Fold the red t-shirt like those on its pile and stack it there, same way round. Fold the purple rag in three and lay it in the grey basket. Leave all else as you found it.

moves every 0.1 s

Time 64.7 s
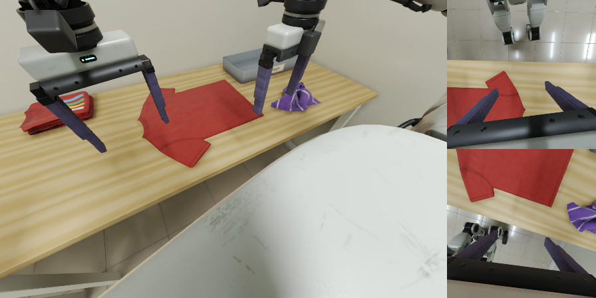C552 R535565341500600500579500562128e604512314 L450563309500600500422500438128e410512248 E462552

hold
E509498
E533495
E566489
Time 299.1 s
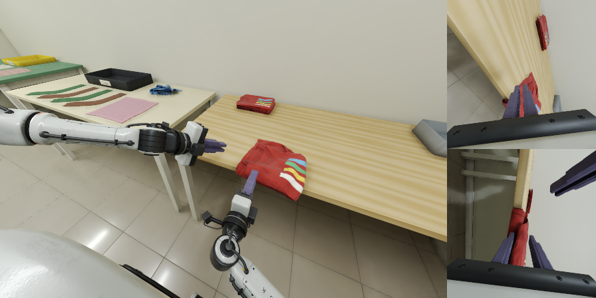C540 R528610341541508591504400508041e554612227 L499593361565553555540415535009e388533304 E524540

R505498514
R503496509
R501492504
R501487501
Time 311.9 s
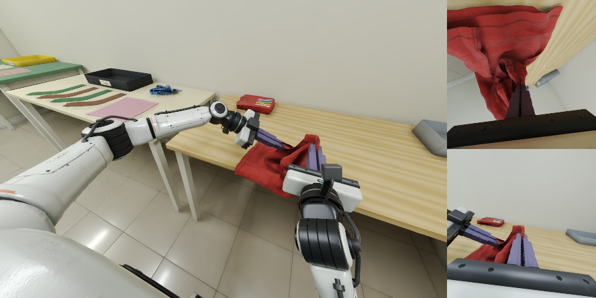C540 R564570332541509591591498459004e555615218 L555588356589545489530462588002e431555324 E524540

R502501498 L510490506517504502500e509487504
R502501497 L510490506516504502500
R502501497501500501500 L511490506516505502500
R503501498 L511491505516505503500
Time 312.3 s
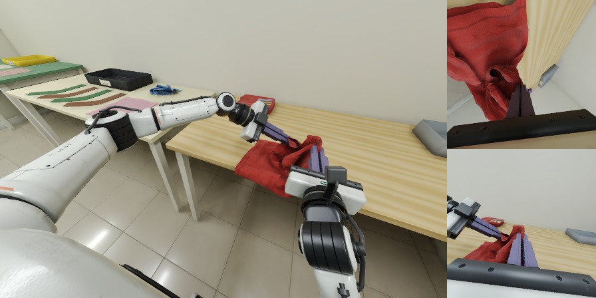C540 R565570331541508591591499459004e556615217 L559583358587550495537443573002e435550325 E524540

R503501498500501501500 L510492504517504503500
R503501498500501501500 L510491504517504502500
R503500498501500503500 L511491503516505502500
R504501498502500505500 L512493502515507503500
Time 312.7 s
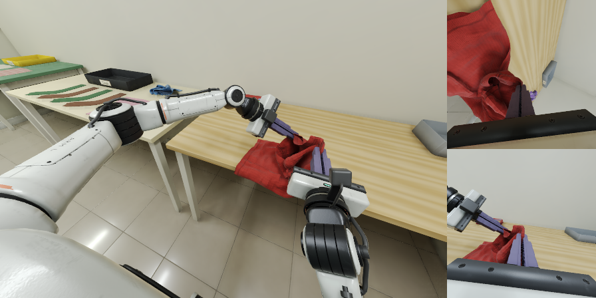C540 R567571330541509591591501458004e556615216 L564580360584553501545428554002e440546326 E524540

R504501497503500506500 L513493502515507504500
R504501497503501505500 L515492501516507504500e515486500
R505501497503501505500 L516493500516507504500
R506501497503501506500 L517493499516507504500
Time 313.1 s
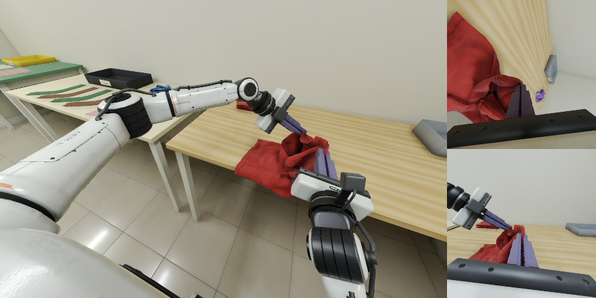C540 R569571329542508591590510458004e555616213 L570576360581558505554421530002e447541326 E524540

R507501497502500506500 L518493498515507503500
R507501497502500505500 L519493498515507503500
R507501497502501505500 L520493498516507504500
R507502496503501506500 L520494496516507504500
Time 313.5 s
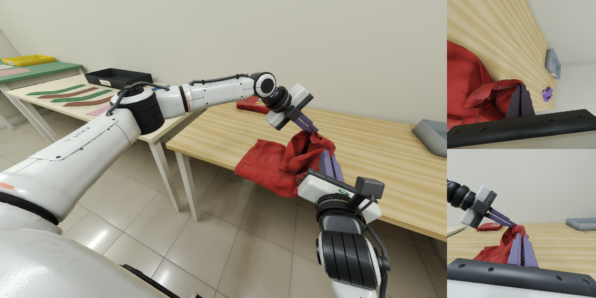C540 R572572327542509591589519458004e555616211 L579573359579560510560420505003e456537325 E524540

R507502496503500506500 L521494495516507503500
R508501496502500505500 L522494495515507503500
R509501496502501505500 L523494495515507504500
R508501496502501505500 L521495495515506503500e520488493
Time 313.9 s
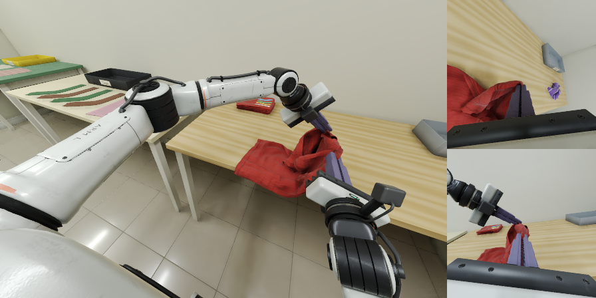C540 R575573326541509591586528458004e555616209 L588571357577562516564426480003e465534322 E524540

R505501498 L513497497510504502500e511492495
R501501499501500501500
L500500500
R500500500
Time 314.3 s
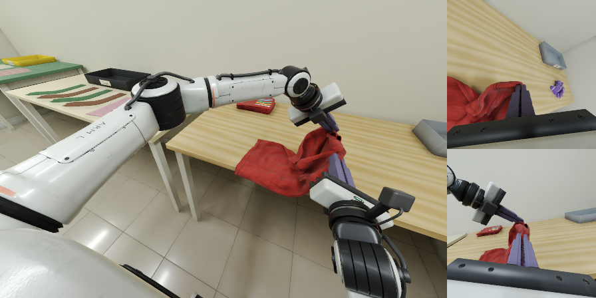C540 R576573325541508591585531458004e555617207 L592570356577562518564429471003e469532321 E524540

hold
hold
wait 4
R507503497502501506500e503500494 L509502496500499499500
R514507493505501512500e501501488 L518505492501498497500
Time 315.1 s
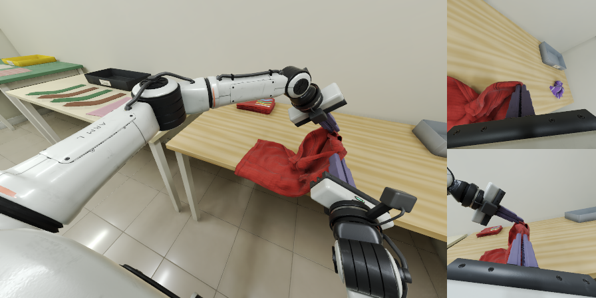C540 R578573325542509590584534458004e556617207 L593571355577561519564428472003e470532321 E524540

R517509492507501514500e498502485 L523507489502498497500
R516509493507501514500e496501486 L521507490501498497500
R515509493506501514500e495500486 L519508492501497497500
R515510492506502514500e495500486 L519509492501498497500
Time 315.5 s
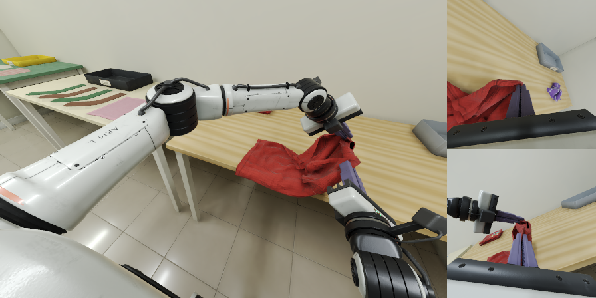C540 R585577321541509591574555461004e554617200 L602574351579558522562426473003e476534318 E524540

R515511493506502514500e494500487 L518510492501498497500
R514512494506501514500e494500488 L516511493502498497500
R513513493506501514500e494500487 L516512493502498497500
R514513493506502514500e494500488 L516512493501498497500
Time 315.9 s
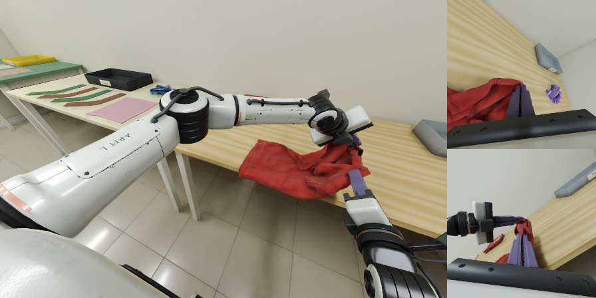C540 R591583318541509591559573466004e552617195 L610579348580554525559424473003e482536315 E524540

R514515494506502513500 L515513493500497497500
R512516494506501513500 L513516494500497497500
R512517494506501513500 L513517494501498497500
R512518495506501513500 L513517495501498497500
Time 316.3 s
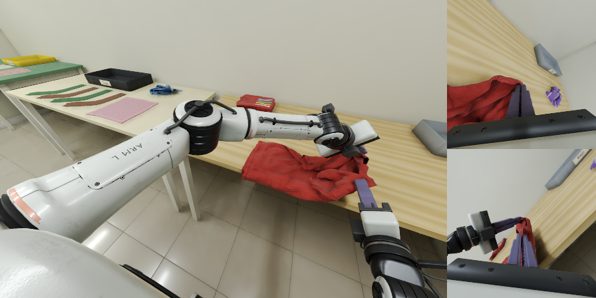C540 R597589316541509591543586472004e550617190 L616585345582550528557422475003e488540311 E524540

R511519495506501513500 L512519495501498497500
R510518495505501512500 L511518496501498496500
R506511496503501507500 L506512497
hold
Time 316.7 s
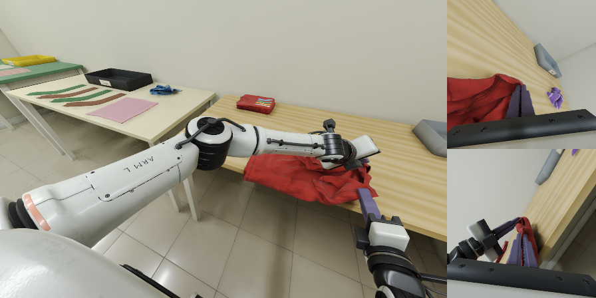C540 R601596314541508591528594479004e548616186 L620593342583547531554420475003e491546308 E524540

R500500500500500501500
hold
R500500500 L501500501
hold
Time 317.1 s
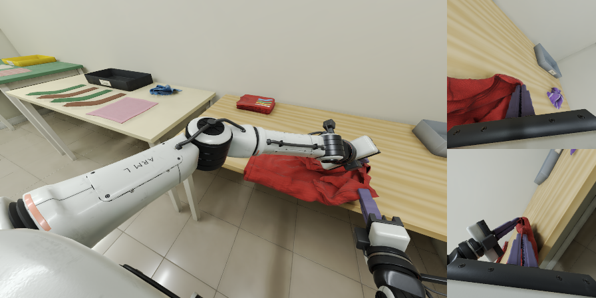C540 R601597314541509591527594479004e548616187 L620593342583547531554420475003e492546308 E524540

hold
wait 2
R499500500 L501500501
L501500502
R499500500
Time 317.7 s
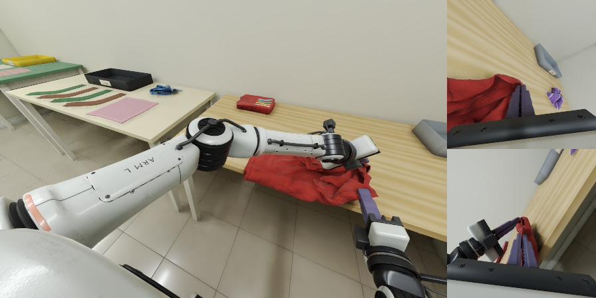C540 R601597314541509591528594478004e548616187 L620593343583547531554420475003e492546307 E524540

hold
hold
B502500499
B510500489
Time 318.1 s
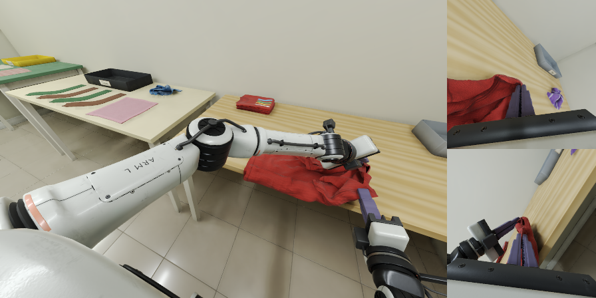C540 R601596314541508591528594479004e548616187 L620592343583547531554420475003e492547307 E524540

B524499472
R501502500 L502501501 B536499456
L503502500 B542498451
B538499456
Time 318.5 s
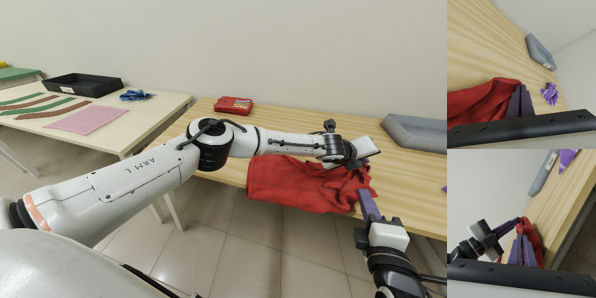C540 R601597314541509591528594479004e547616185 L620593342583547531554420475003e489546305 E524540

B525499470
hold
R498498499 L498497500
hold
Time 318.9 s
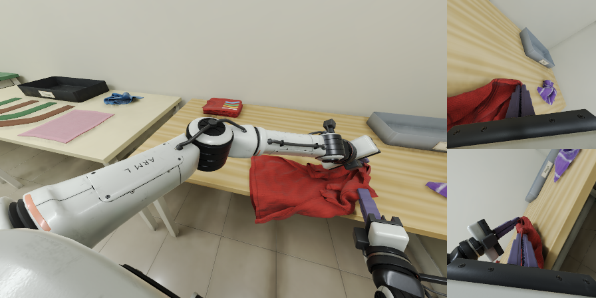C540 R601596314541508591528594479004e548616187 L620592343583547531554420475003e492547308 E524540

L500500502
hold
hold
hold
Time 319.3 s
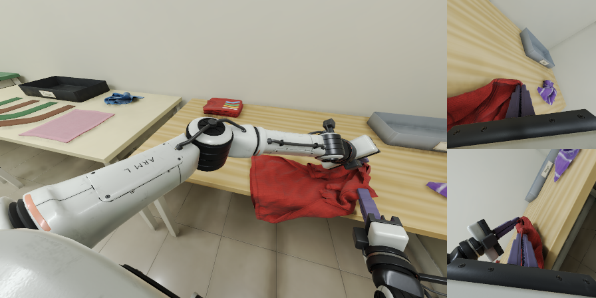C540 R601597314541508591528594479004e548616187 L620593343583547531554420475003e492546308 E524540

R500500500 L500500500
hold
hold
hold
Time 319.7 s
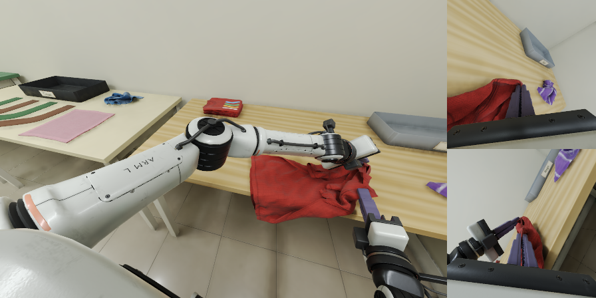C540 R601597314541509591528594479004e548616187 L620593343583547531554420475003e492546308 E524540

hold
hold
R501505499501500503500 L501504501
R502510498502500506500 L502508502
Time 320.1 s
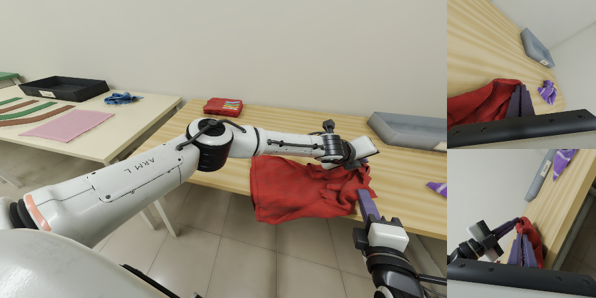C540 R601598314541509591525595480004e548616187 L620594343583547531554420475003e492547307 E524540

R502511498503499506500 L503510502
R502511498503499506500 L503510502
R502512498502500507500 L502510502
R502511498502500507500 L502510502
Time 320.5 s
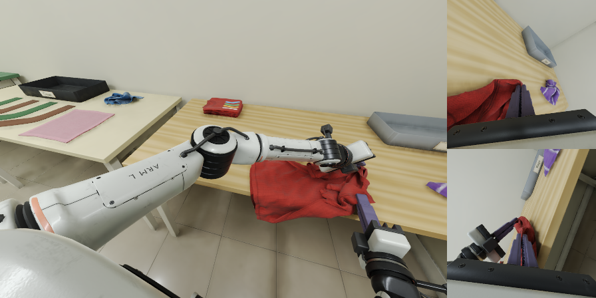C540 R602603313540509591516597484004e548616184 L621598344583547531554420475003e494550305 E524540

R502511498503499506500 L503510502
R502511498503499505520 L503509502500500500524
R501507498501500504500 L501505502
hold
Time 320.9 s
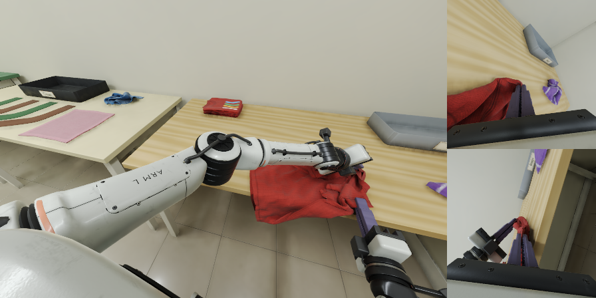C540 R603606313539509592509599486004e548615183 L622601344583547530554420475003e495552303 E524540

hold
hold
hold
hold
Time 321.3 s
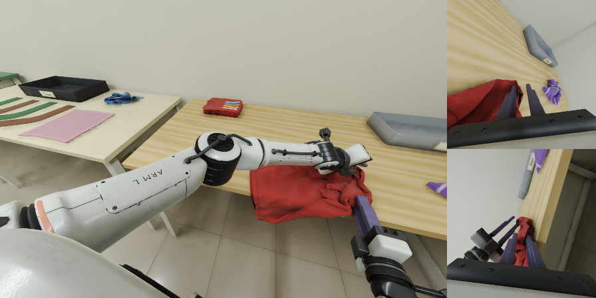C540 R603606312539509592509599487024e548615183 L622601344583547531554420475027e495552303 E524540

hold
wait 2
L500501499
L500501498
hold
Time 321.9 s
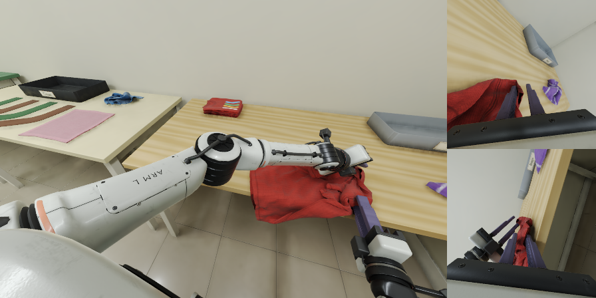C540 R603606312539509592509599487024e548615183 L622601344583547531554420475027e495552303 E524540

hold
L500500501
R500501498 L500498501
R497502487 L498490499
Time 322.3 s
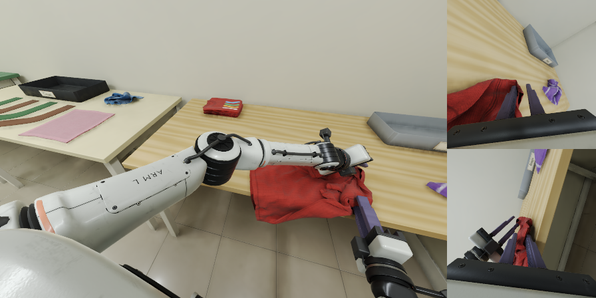C540 R603606311539509592509599487024e548615182 L622601344583547531554420475027e495552303 E524540

R494502475 L495481497
R493502472 L493477497
R494503476 L492478497
R497502482 L491482497
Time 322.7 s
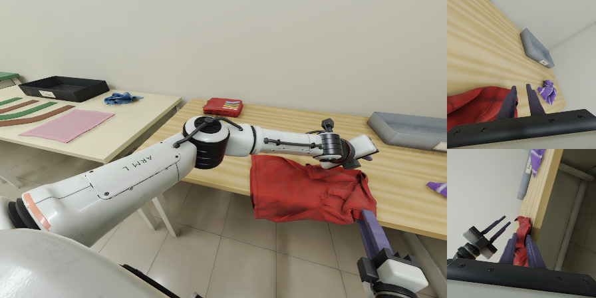C540 R600607301539509592509599486024e545612171 L618591343583547531554420475027e490546309 E524540

R499498488500500499504 L490485497
R501496494499499499500 L489488497497497502500
R503493498497499498508 L488492497494493504500
R505487500496500497500 L486493497493492505500
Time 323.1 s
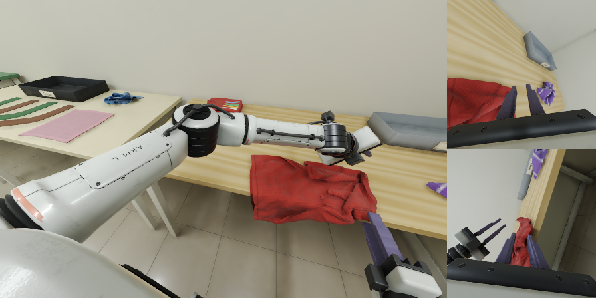C540 R601605298538511592512598483032e547610168 L613586341579551533559421484027e486542312 E524540

R506480501496500497504 L484494497493492505500
R508475503496499498500e522504509 L483494498493492505500
R510470505496499498504e529505514 L483494496493493505503e495484503
R512466508496500497500e532506523 L482494496493493505500
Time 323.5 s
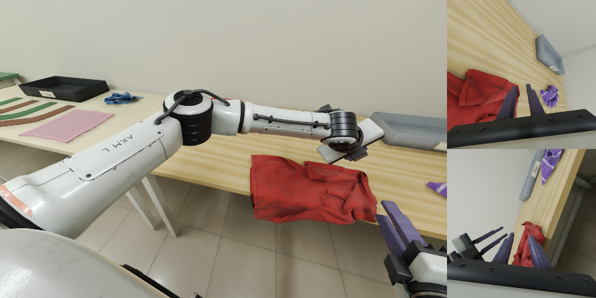C540 R605593300538515591516596477040e555612172 L606583340571561536565424499027e483536314 E524540

R512466509496500497500e532506528 L480494497493492505500
R507479506 L479494497493492505500
R502493502 L478495497493492505500
L476495497493492505500
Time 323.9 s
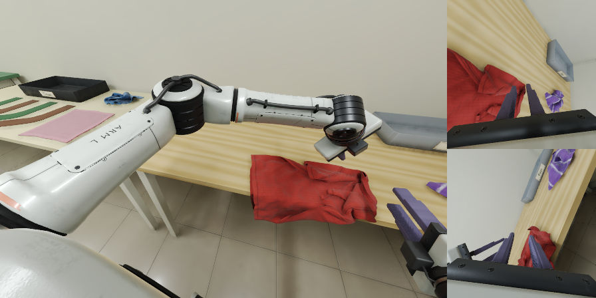C540 R607585302538517591517595475040e564614180 L596581339561569538570430515027e480531316 E524540

L476495497493493505505
L474495497493493505500
L473496496493492505500
L472495496493492505500
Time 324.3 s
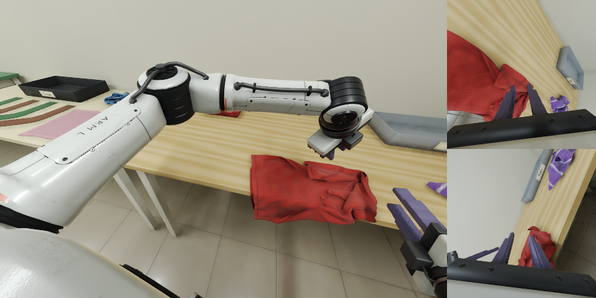C540 R607585302538517591517595475040e564614179 L584579337552577537572437531032e475527318 E524540

L471496496493492505500
L470496497493492505500
L469496496493492505500e486489503
L468497496493492506500e485490503
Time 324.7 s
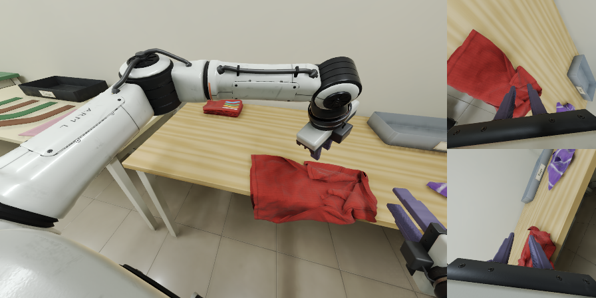C540 R607585302538517591517595475040e564614179 L571577335542584534571446545032e469523319 E524540

L467497496493492506503e484491503
L465497496493493505500
L464497496493493505500
L463497496493492505500
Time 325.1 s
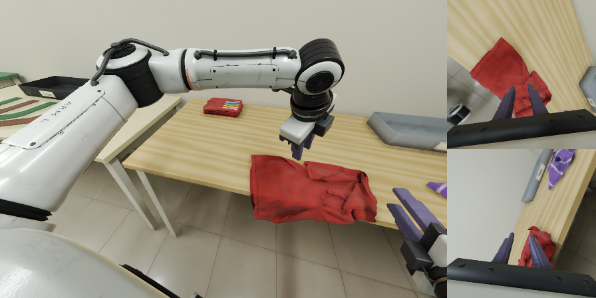C540 R607585302538517591517595475040e564614179 L555575334532590529569457559035e460520321 E524540

L463497495493492505500
L461498495493492505500
L460498495493492506500
L459498495493492506500e476495501
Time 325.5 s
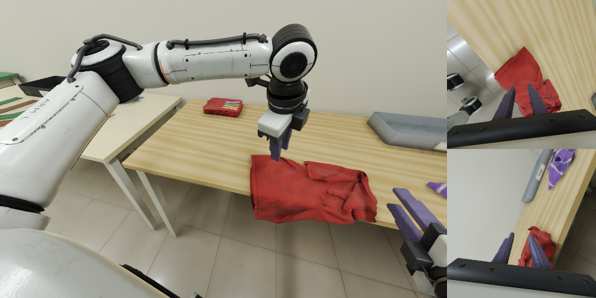C540 R607585302538517591517595475040e564614179 L538574331521595523564469571035e450519323 E524540

L458498495493492505503e473494500
L456499495493492505500
L456499495492492505504
L455499495492492506500
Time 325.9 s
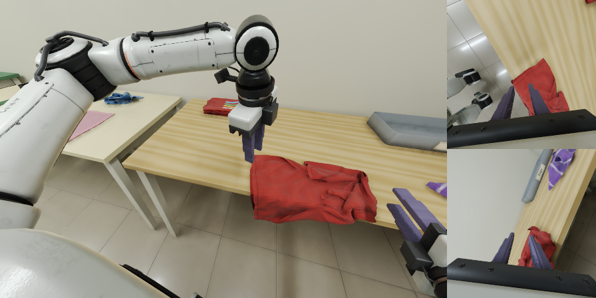C540 R607585302538517591517595475040e564614179 L518574329513598514556481581039e437518323 E524540

L454499495493493506500
L452499495493493505500
L451499495493492505500e466502493
L450500494493492506500e466501491
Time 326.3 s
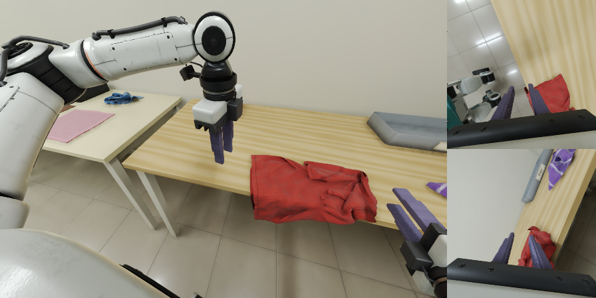C540 R607585302538517591517595475040e564614179 L497573327504600505547493588039e422520321 E524540

L454500494493493505500
L472500497496495503500
L490500499
hold
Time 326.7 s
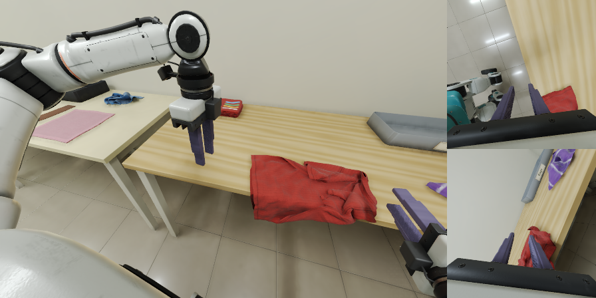C540 R607586302538517591517595475040e564614179 L486573326501600500542499591039e413521318 E524540

L501500500
hold
hold
hold
R499500502499499499500
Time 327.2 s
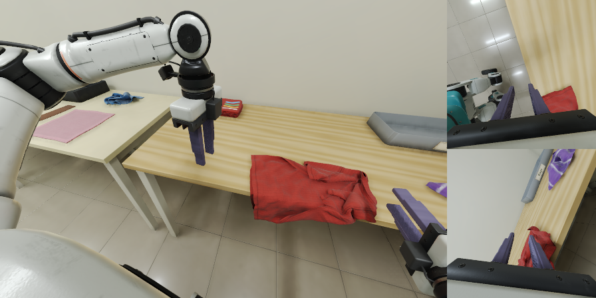C540 R607586302538517591517595475040e564614179 L487573326500600500542500591039e413521318 E524540

R497500505498498498500
R494500508498497498500e505502508
R491500512497495497500e505502512
R488499515496494495500e508502514
